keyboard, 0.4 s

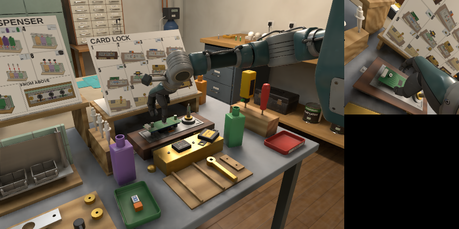R -53 372 763, -1 100 -1, -56 0 83, 51, tips 15 14 124, 24 80 126, 7 80 125, -10 40 66, -21 39 59. Camera 1288, -1 44 90, 100 1 0

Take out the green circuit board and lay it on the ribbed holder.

> f19 x1
